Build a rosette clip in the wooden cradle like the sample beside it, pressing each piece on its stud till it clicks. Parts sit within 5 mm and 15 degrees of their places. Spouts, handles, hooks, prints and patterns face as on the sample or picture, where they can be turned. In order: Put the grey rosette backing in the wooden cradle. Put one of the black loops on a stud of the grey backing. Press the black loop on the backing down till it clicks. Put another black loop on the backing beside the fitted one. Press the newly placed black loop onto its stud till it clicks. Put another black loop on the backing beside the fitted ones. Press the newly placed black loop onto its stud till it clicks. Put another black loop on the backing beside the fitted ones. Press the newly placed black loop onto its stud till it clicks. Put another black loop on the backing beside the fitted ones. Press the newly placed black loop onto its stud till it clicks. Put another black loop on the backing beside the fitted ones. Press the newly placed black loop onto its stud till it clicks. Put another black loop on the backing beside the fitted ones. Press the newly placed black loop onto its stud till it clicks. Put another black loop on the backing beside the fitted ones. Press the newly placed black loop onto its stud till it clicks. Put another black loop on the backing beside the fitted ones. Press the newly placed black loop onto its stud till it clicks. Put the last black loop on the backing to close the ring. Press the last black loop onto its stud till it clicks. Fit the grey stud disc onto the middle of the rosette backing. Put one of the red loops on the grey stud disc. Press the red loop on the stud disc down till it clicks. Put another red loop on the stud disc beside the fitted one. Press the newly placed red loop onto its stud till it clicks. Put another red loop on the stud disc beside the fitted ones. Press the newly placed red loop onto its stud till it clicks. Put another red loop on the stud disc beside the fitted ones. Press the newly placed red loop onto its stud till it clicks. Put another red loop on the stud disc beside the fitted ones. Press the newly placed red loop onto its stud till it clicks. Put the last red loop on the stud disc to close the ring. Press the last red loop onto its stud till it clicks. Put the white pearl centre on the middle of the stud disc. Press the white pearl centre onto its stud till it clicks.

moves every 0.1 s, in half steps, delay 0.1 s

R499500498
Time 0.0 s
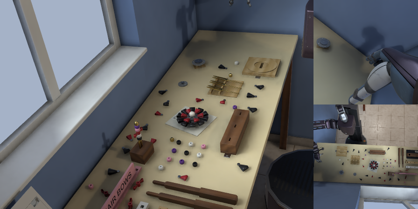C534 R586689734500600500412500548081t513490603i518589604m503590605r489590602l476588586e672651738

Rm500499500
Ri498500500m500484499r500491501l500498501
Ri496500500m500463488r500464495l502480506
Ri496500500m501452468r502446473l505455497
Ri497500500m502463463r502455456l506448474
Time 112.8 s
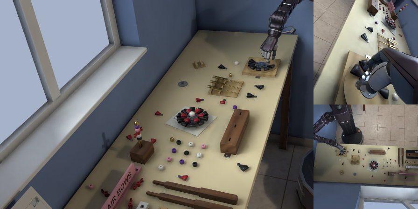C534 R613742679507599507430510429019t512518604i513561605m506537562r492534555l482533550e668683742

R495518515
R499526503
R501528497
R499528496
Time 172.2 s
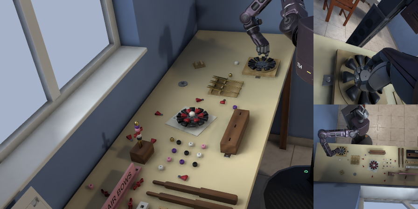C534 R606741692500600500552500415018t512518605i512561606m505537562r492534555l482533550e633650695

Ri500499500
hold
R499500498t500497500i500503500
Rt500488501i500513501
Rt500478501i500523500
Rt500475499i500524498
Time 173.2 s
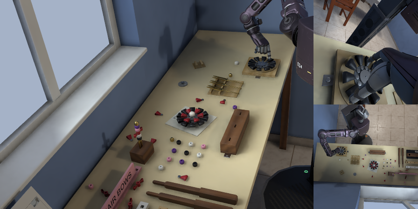C534 R606741692500600500552500415059t512491603i513588604m505537562r492534555l482533550e633649695

R497498497t500505501i499495501
R481486494500508500500t501511498i500489497
R458474490500520500500t501515493i500489496
R425470483500532500500t500513488i500487486
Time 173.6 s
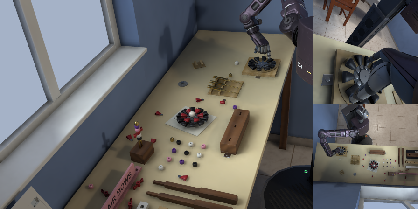C534 R606741691500600500552500415057t512492604i512586605m505537562r492534555l482533550e633649695

R402478479500538500500t500510489i500489489
R388486476500540500500t500511493i500490492e451520512
R385492477500542500500t501511497i501490498
R386496476500542500500t501509498i501495499
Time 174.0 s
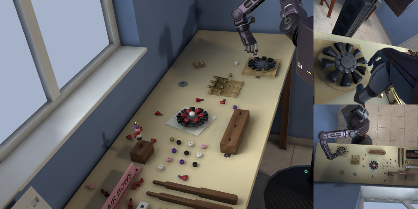C534 R588736688500600500530500405029t513510592i513567592m505537562r492534555l482533550e628651696

R386496476500542500500t501504499i501495500
R388498476500542500500i500497500
R388498474501542502500t500499500
R386500475501542502500t500501500
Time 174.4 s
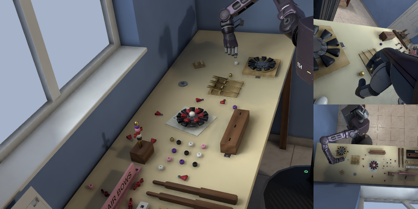C534 R567735684501600500503500400018t514518590i514561592m505537562r492534555l482533550e618657698

R386502476501542502500t499499500i500498500
R386504476501542502500t499501499i500498499m500500499r499500499l500500499
R386504476501542502500t500501500i500500499m500500501r499500500l500500501
R386506476501542502500i500501500
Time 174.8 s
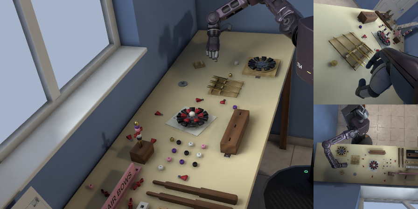C534 R545735680501600500475500403017t514518590i514558592m505537562r492534555l482533549e608665698

R386508476503542501500m500500501r500500501
R386512476503542501500
R386514476501542502500
R389524478501542502500
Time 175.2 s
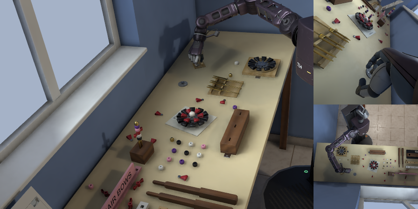C534 R523737675501600500450500414016t514520591i514559591m505537563r491533555l482533550e596677696

R398534479501542502500
R423546482503536501500
R451550489503528501500
R479538495503516501500
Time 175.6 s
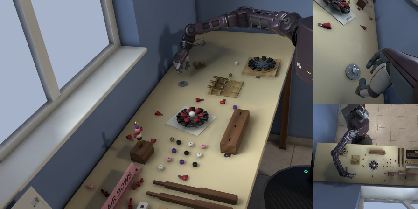C534 R505742672501600499430500428016t514520591i514559592m505537563r492533556l482533550e584689689

hold
hold
hold
hold
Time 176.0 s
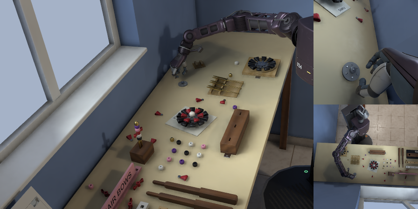C534 R501748671500600499424500435016t514520591i514559592m505537563r492533556l482533550e582692688

hold
hold
R502498499
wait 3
R505508490
R509518479
R511524472
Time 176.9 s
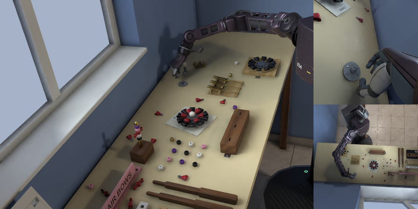C534 R501748671500600500424500435016t514520591i514559592m505537563r492533556l482533550e582692688

R509522473
R506522483
R504522492
R501520497
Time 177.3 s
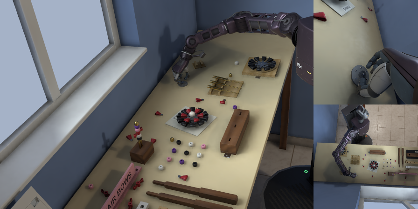C534 R503753667500600500424500435016t514520591i514559592m505537563r492533556l482533550e583693688

R501516497
hold
hold
hold
Rt500505500i500496501
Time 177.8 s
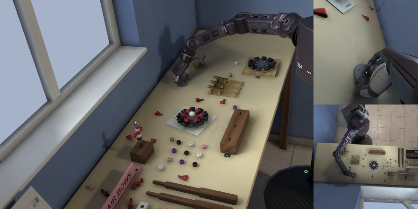C534 R503756666500600500424500435016t514520590i514559591m505537563r492533556l482533550e583694688

hold
Ri501496501
Ri501495500
Rt500497500
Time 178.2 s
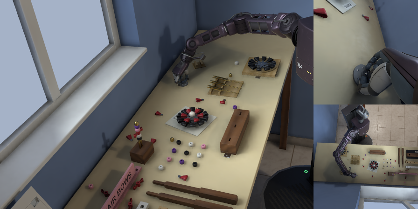C534 R503756666500600500424500435010t514523591i515555591m505537563r492533556l482533550e583694687

Ri500495500
Ri500496501
Ri500496501
Ri500496501
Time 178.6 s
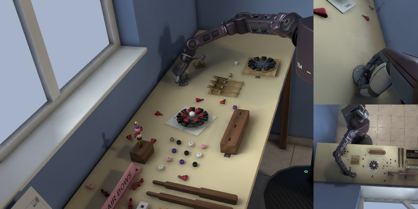C534 R503756666500600500424500435009t514521590i515549591m505537563r492533556l482533550e583695688

Ri500496500
Ri500496500
R502500499t500502500i500499500
Rt500503499i500499499m500500498r500501498l501500498
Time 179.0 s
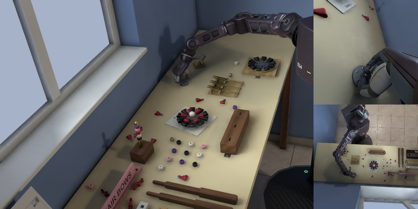C534 R503756666500600500424500435008t514520591i516545591m505537563r492533556l482533550e583695688

Rm500500497r500500498
Rt500503499i500498499r500500497
Rm500500497l500500498
hold
R499500498
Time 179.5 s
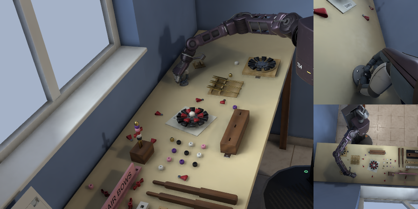C534 R503756667500600500424500435006t514523591i516546591m506537559r492534553l482533548e583694688

Rm500500499r500501499l500501499
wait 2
R501494497
R501488497
R501480497
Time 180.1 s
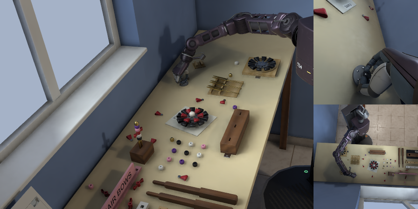C534 R503756666500600500424500435006t514523591i516547592m506537558r492534552l482534547e583694688

R502476499
R502472499
R504468499500498500500
R520450501500490500500
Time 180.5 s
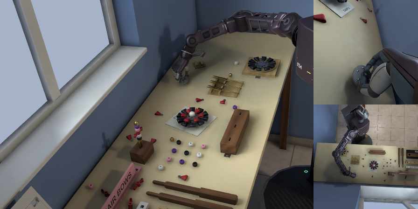C534 R503751666500600500424500435006t514523590i515547592m506537558r492534552l482534547e583693688

R543434505500480500500
R574436510500472500500
R599452514500470500500
R615468517500468500500
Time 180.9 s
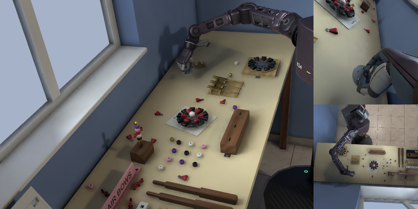C534 R512740668500600500433500426006t514523590i515547592m506537558r492534552l482534547e589685693

R620478517500468500500
R620486517499468498500
R622492518499468498500
R622496518499468498500
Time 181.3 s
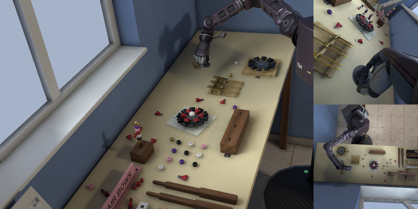C534 R535736672500600500450500413006t514523590i515547592m506537558r492534552l482534547e603668698

R622496518499468498500
R622498518499468498500
R620500519499468498500
R620504517499468498500
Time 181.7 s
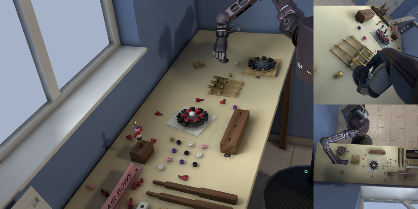C534 R558735675500600500469500405006t514523590i515547592m506537558r492534552l482534547e617657698

R622504516499466498500
R622508518499466498500
R620510519500468500500
R620518517499468498500
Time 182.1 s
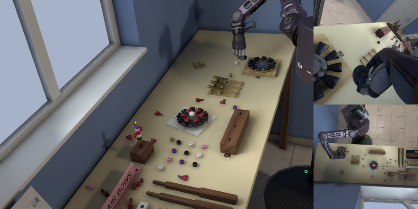C534 R581736679500600500490500400006t514523590i515547592m506537558r492534552l482534547e630652696

R613524517499468498500
R588536512501472497500e522500496
R560544507502478499500e503508503
R529532502
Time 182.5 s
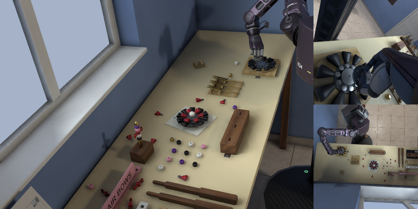C534 R601742682500600500509500400006t514523590i515547592m506537558r492534552l482534547e640650694

R509514501
R502502499499498498500
hold
hold
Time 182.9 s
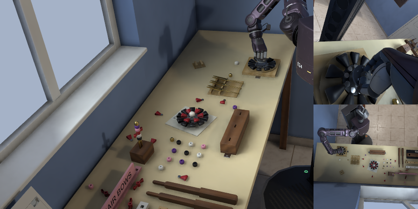C534 R604745683500600500513500401006t514523590i515547592m506537558r492534552l482534547e639652694

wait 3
R497498497
hold
R497500497
hold
Ri501496498r500500499
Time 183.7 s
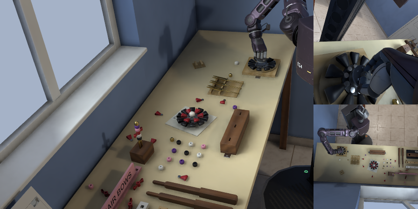C534 R603745683500600499514499401006t514523590i515547592m506537558r492534552l482534547e639652695

hold
R499504498500504500500
R499514496499512498500
R499520496497516497500
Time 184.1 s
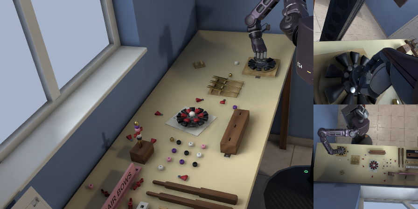C534 R603745683500600499513499401006t514523590i516546592m506537558r492534551l482534546e639652695

R499520496
R499512498
R499506498
R499502498
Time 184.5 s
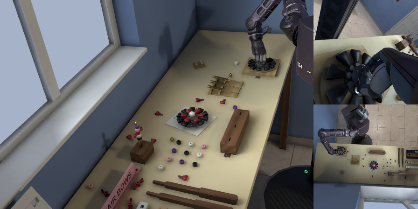C534 R603748682501600498506498400006t514523590i516546592m506537558r492534551l482534546e638654696

hold
hold
R499510498
R499520498
R499526498
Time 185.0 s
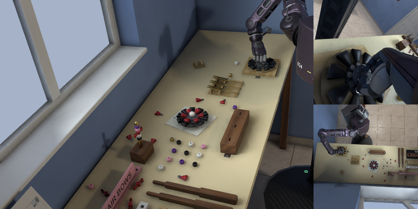C534 R603749683501600498506498400006t514523590i516547591m506537558r492534551l482534546e638655696

R499530498i500497500
R499530498
hold
hold
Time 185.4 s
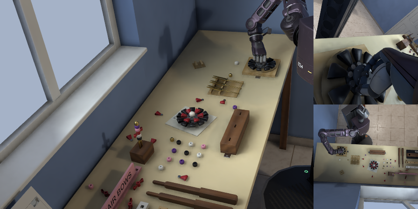C534 R603750683501600498506498400006t514523589i516547590m506537558r492534551l482534546e637655696

R499512498i500497501
R499500498t500500501i500499500
R499496498t500499500i500501500
R499496496t500496500i500503499
R498488494503500501500t500495500i500504500
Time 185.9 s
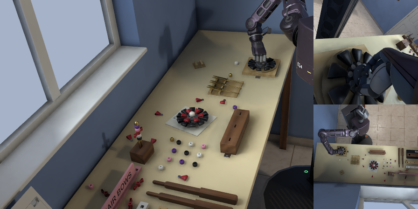C534 R603749683502600498506498400007t514523589i516548590m506537558r492534551l482534546e638655696

R498480494505500502500i500503500
R494480500t500499500i499507501m500500502r500500502l500500501
R488480502t500502501m500500503l500499502
R482470504i499506501m500500504r500500503
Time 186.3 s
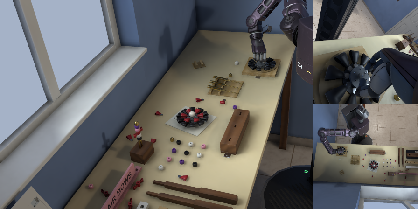C534 R603746683500600500506500400014t514519589i515554590m506537559r492534552l482534547e640653695

R484458502l501499502
R489466500r500500502e504482492
Rl500500501e499490496
R499496498l500500501
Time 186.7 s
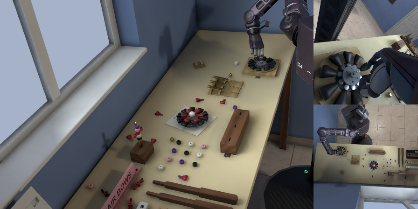C534 R600740683500600500506500400014t514521590i515558591m506537562r492534554l482533549e640650694

Rr500500501
R499500498
Rt500499501i499501502
Rt501495507i498507509
Rt501484513i498519513
Rt502474512i499525510
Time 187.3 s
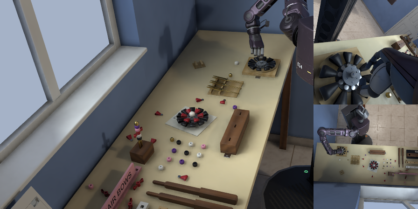C534 R600740684500600500506500400016t514519592i514560594m506537562r492534555l482533550e640650693

Rt500474506i500521504
Rt498483501i501513500
hold
hold
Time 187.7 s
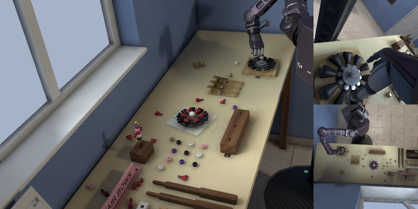C534 R600740684500600500506500400057t514492604i512587604m506537562r492534555l482533550e640650693

hold
R480488486t500516501i500489501
R457476471t500511501
R430476451500498500500t500514501i500487501
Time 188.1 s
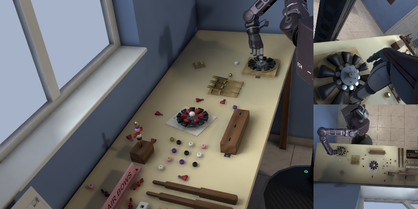C534 R599739683500600500506500400057t513492604i513587605m506537562r492534555l482533550e640649694

R413484439t500510500i500487500
R402490432t500512500i500487500e429518516
R399494429t500502500i500498500e423524516
R399496431t500504500i500497500m500500499r500500498l500500499e422532514
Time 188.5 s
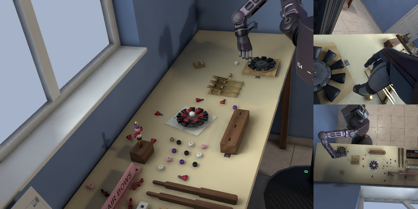C534 R582736671501600500507500400029t513511605i513567605m506537562r492534555l482533550e630651696

R399498431i500497500m500500501r500499500l501500500
R402498432501498502500t500502500
R400500428t500503500r500500501l500500501
R401502430t500504499i500496499m500500499r500501500l500500499
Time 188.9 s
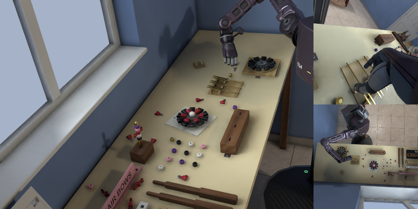C534 R562735658501600500508500400026t513512605i513565605m506537563r492533555l483533550e615659698

R401502430t500502500i499500500m499500500l499500500
R401504430t500504499i500496499m500500499l500500499
R401506430499498503500t500499500i500501501m500500501l500500501
R402508432
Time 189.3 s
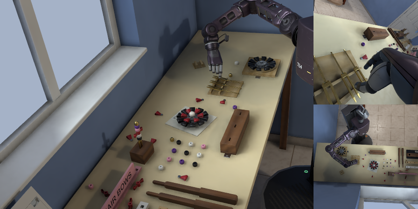C534 R543736645501600500508500400021t513516604i513562605m505537562r492534555l482533550e598675697

R403512434t500499500
R404520433i500501500e408572432
R410530436r500499500e413550428
R432542451e433526442
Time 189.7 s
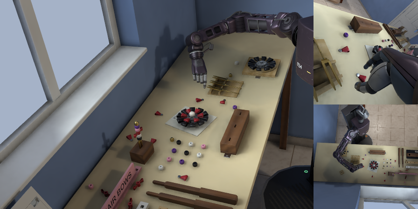C534 R524739632501600500509500400023t513515604i513564606m505537563r492534555l482533550e580692686

R458548469501498502500e460514462
R482536487e482508481
Re493502494
hold
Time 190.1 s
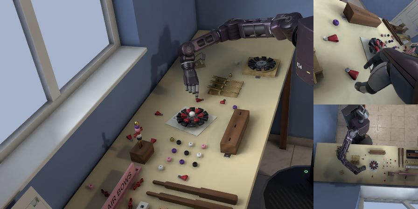C534 R516747627500600500510500400023t513515604i513564606m505537563r492533555l482533550e570697677

hold
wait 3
R504498500
hold
hold
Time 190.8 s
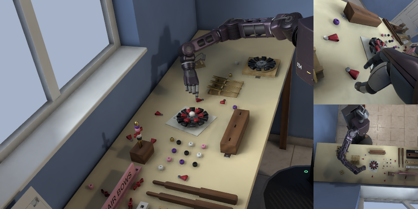C534 R516747627500600500510500400023t513515604i513564606m505537563r492533555l482533550e570696678

hold
R510512492497500499500t500505500i500495500
R517524489496500500500
R515532490i500495500
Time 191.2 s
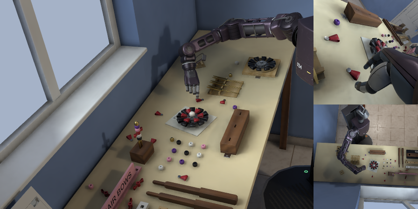C534 R517748626500600499510499400020t513517604i513562606m505537563r492533555l482533550e571697678

R507526495t500504500i500494500
R503520497i500494500
R501512497t500503500i500494500
Rt499504500i500494500
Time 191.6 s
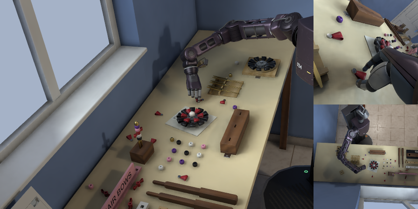C534 R519753626500600498510498401012t513521604i513555606m505537563r492533555l482533550e572699678

Ri500494500
Rt499504500i500494500
Rt500501500i500497499m500500499
Rt501503499i501496498m500500498r500501499l500500499
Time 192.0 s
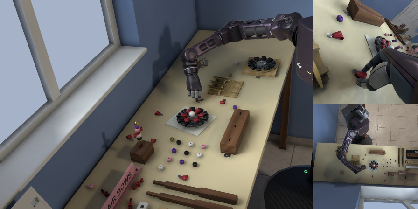C534 R519753626500600498510498401008t512523605i513551606m505537563r492533555l482533550e572699678

Rm500500497r500501498l500500498
hold
R502490499i500498499l501501498
R502472499
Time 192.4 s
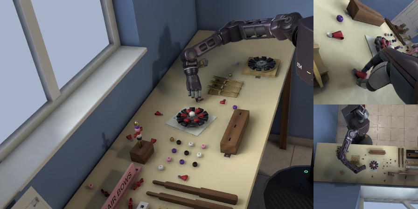C534 R519753626500600498510498401008t513523604i513550605m505537560r492534553l482533549e572699678

R508452505
R522436513
R543434529
R564444546
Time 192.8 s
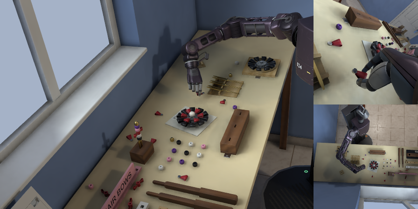C534 R521744627500600498510498401008t513523604i513550605m505537560r492534553l483534548e573696680

R581462557500498500500
R588474563
R590484564
R591488566501500497500
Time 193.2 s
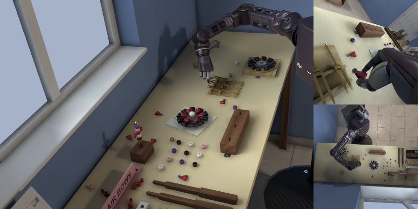C534 R536737639499600498511498401008t513523604i513550605m505537560r492534553l483534548e586686691

R593492565
R590494564
R590496564500498500500e584430513
R590498564
